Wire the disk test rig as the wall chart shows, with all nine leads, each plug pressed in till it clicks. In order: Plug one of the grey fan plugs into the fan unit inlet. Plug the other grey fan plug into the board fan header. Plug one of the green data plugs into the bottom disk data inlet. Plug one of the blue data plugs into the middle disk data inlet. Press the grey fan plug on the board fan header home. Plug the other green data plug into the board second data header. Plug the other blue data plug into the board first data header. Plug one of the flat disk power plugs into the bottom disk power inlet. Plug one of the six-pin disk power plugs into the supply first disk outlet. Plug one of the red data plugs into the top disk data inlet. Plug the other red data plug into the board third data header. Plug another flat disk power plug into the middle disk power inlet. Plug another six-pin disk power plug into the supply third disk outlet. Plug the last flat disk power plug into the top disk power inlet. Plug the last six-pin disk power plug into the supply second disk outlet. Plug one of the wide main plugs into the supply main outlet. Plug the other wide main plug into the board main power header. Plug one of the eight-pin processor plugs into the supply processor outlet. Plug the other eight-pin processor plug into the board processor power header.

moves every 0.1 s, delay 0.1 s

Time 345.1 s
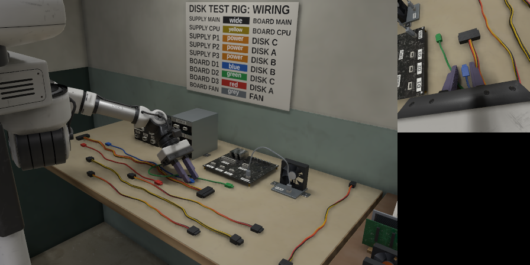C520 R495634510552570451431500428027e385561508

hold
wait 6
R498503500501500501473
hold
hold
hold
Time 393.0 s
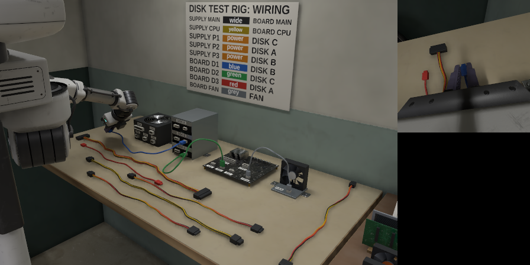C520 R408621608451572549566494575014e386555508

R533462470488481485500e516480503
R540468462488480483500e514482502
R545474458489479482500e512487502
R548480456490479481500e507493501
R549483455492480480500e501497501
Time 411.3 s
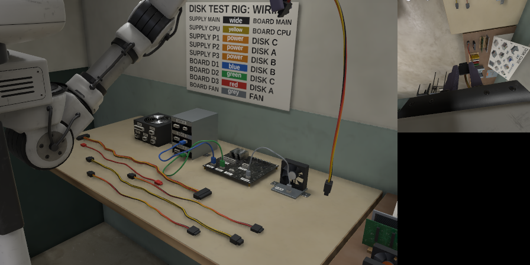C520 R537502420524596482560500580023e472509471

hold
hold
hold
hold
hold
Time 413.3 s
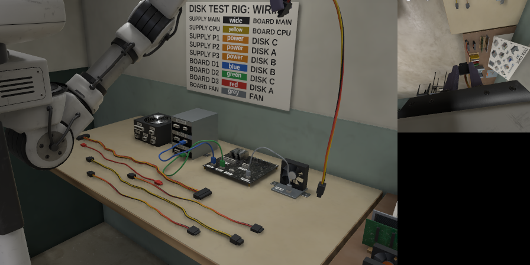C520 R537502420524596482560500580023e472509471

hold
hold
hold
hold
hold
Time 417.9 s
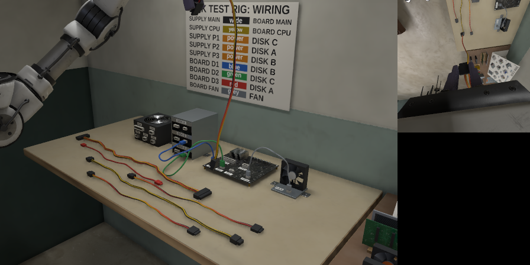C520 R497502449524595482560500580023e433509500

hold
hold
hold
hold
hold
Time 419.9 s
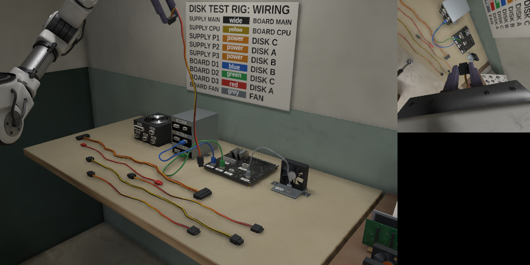C520 R478510515539589523581455538023e393518529

R464502557513508508500e463504507
R463502556512508510500e465502503
R462502556512508510500e460497499
R461501555513508510500e461497498
R461501554513508510500e467502499
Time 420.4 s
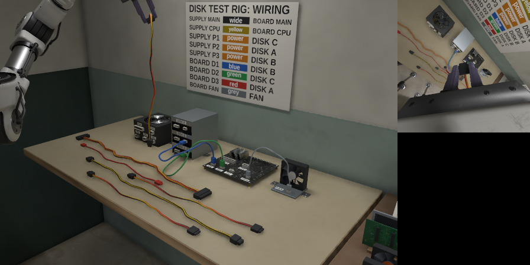C520 R460511544530588537591462516023e374518530

R462502555513508510500e471507500
R463503556513508510500e472508500
R463503556513508510500e473508500
R463503555512508510500e475510500
R463504556512508510500e476510499
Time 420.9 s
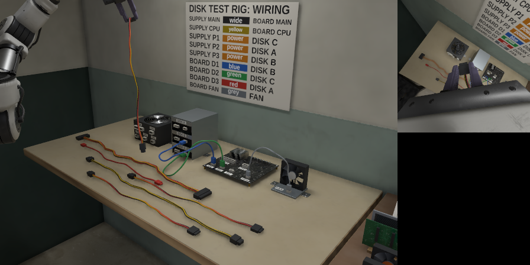C520 R441512572522583552597477496023e360522531

R464505557513508510500e476511499
R465506557513508510500e478511499
R466507557513508510500e482515501
R467508558511507509500e486519503
R467509557509506507500e490518504
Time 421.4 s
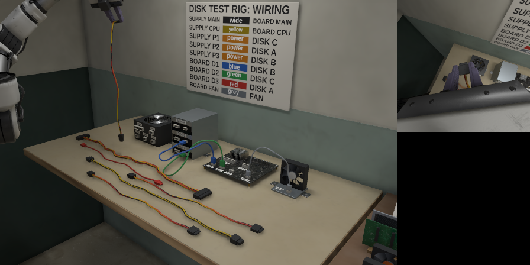C520 R424515600517574565598496479023e350529531

R470509553506503504500e495513504
R473509548e498510503
R477509541e502507504
R480509536e504506503
R484508529e505503503
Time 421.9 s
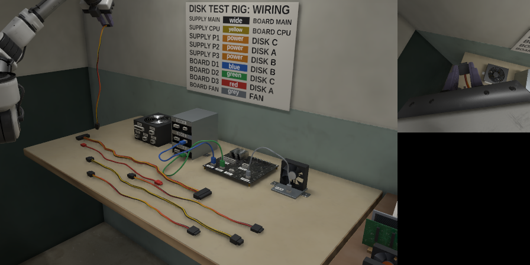C520 R411520624517571569597500476023e350533533

R487507524
R490506517
R492506512
R496503507
hold
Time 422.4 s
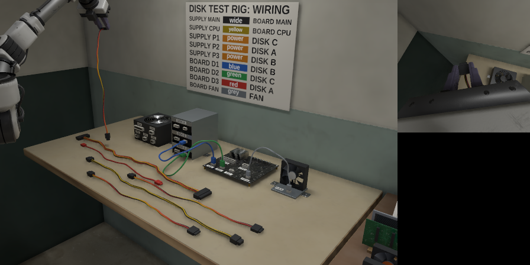C520 R406523632517571569597500476023e351535534

hold
hold
hold
hold
hold
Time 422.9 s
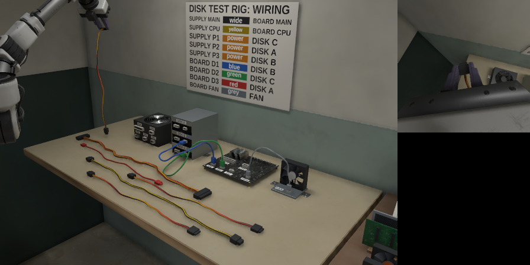C520 R406523632517571569597500476023e352535534

hold
hold
hold
hold
hold
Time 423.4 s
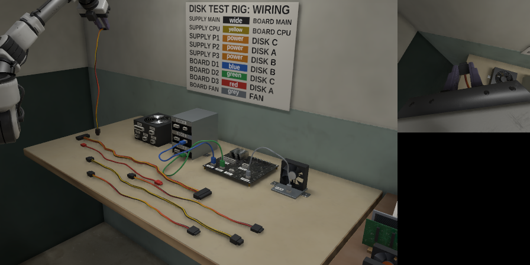C520 R406523632517571569597500476023e352535534

hold
hold
hold
hold
hold
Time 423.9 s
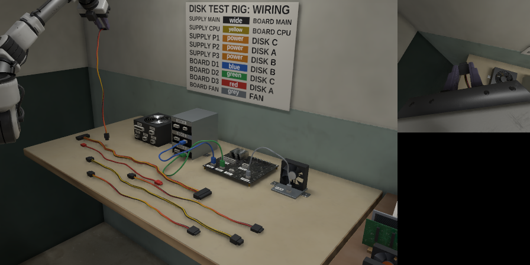C520 R406523632517571569597500476023e352535534

hold
hold
hold
hold
hold
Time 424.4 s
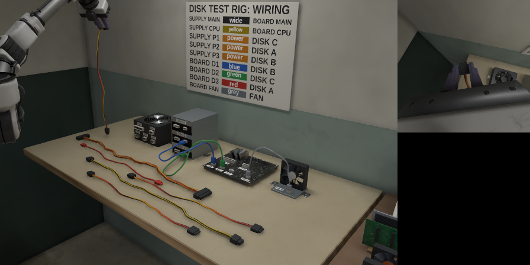C520 R406523632517571569597500476023e352535534

hold
hold
hold
hold
hold
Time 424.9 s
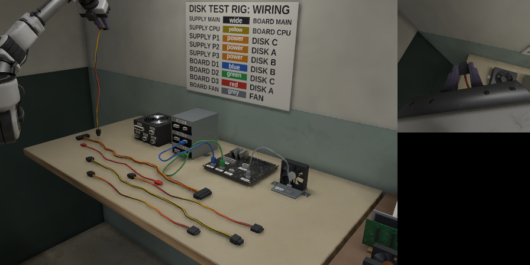C520 R406523632517571569597500476023e352535534

hold
hold
hold
hold
hold
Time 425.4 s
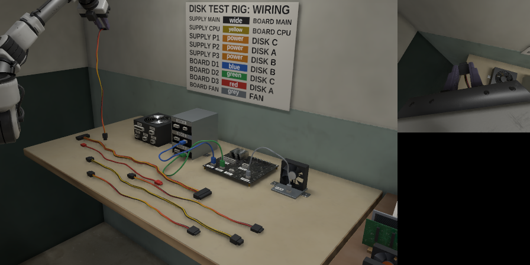C520 R406523632517571569597500476023e352535534

hold
hold
hold
hold
hold
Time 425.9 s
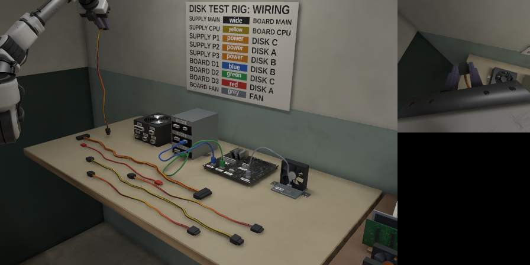C520 R406523632517571569597500476023e352535534

hold
hold
hold
hold
hold
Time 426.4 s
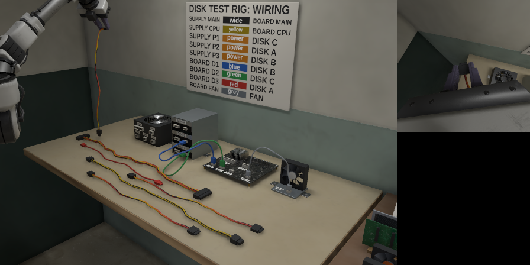C520 R406523632517571569597500476023e352535534

hold
hold
hold
hold
hold
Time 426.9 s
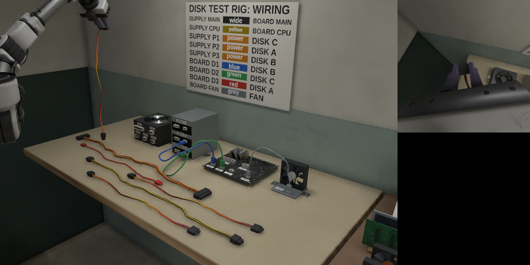C520 R406523632517571569597500476023e352535534

hold
hold
hold
hold
hold
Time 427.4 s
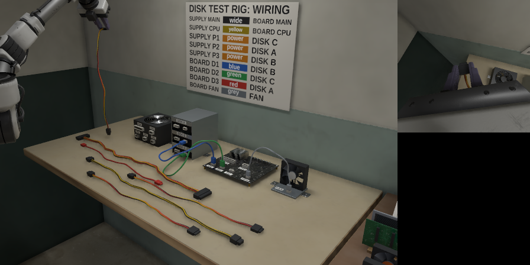C520 R406523632517571569597500476023e352535534

R503507504500496500500
R508516508500490500500
R516528507500485500500
R521534500500481500500
R525534481500480500500
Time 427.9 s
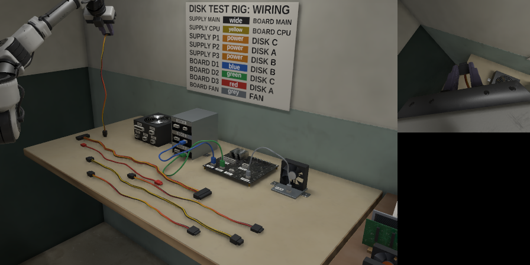C520 R412533634504571571600500495023e356538536

R527531463500481500500e503507503
R526526448500485500500e496505500
R524523442499489500500e496504500
R522521440499494499500e494501499
R522523440499497500500e491494496
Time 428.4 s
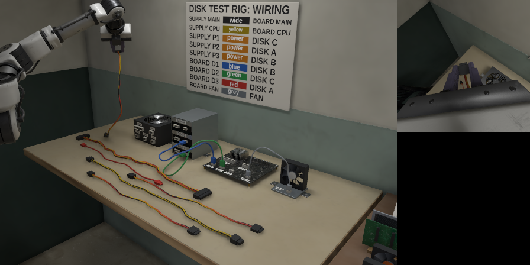C520 R424546610488570570598499518023e354541536

R521528441499501500500e487487492
R520533443498505500500e487491493
R519539448498510500500e486507497
R519544453498514500500e485518500
R518550459499518500500
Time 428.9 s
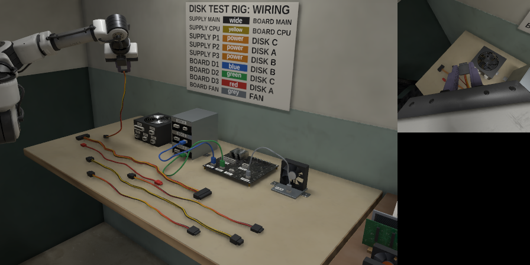C520 R434563583495570571600500507023e348541534

R518553464499521501500
R517557471499523501500
R516558477499524500500
R516560482499524500500e479548495
R516560484500525500500
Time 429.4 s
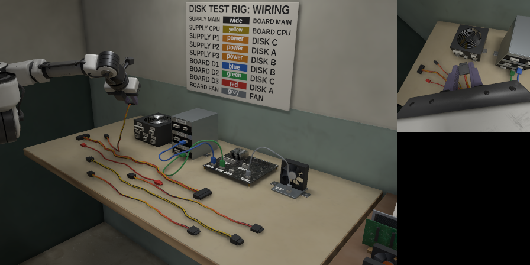C520 R442591569522571567595500469023e339559534

R519558482500525500500
R521551475500524500500
R523531460500520500500
R525511449500515500500
R529505453500510500500
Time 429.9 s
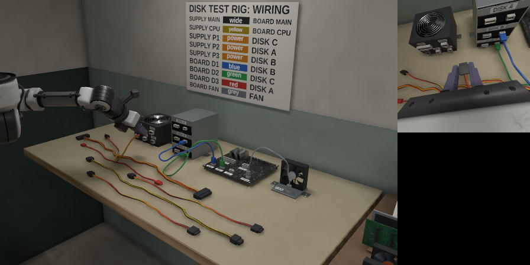C520 R452610553544570555578500437023e336573532

R533512471500506500500
R533529499499503500500
R532540521
R528541530
R525534529
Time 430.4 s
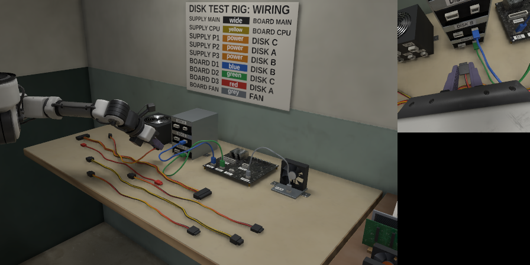C520 R468624552547571552574500433023e351580537

R519523523
R513513518
R507505510
hold
hold
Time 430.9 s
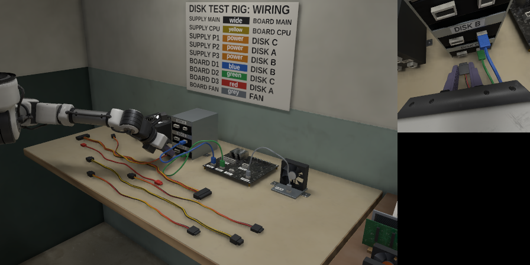C520 R474631559548571552574500433023e356583538

R499500501
hold
hold
R500500500
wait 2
R504500503501501500500
